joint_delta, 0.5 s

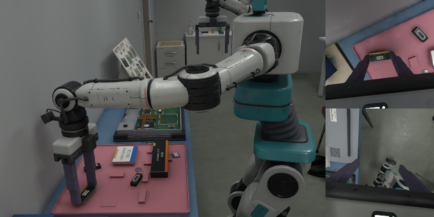R joints 141 85 -110 124 -69 112 -65, 299 -378 219, 0 0 -100, -96 -29 0, 128. L joints 78 73 -82 68 88 -86 -3, 456 575 26, 0 0 -100, 3 -100 0, 69. Torso joints 353. Base. Camera 19 1152 503, 32 -88 -35, -94 -32 -4

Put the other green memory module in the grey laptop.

R499500499500499499500500 L549503520590493428597496
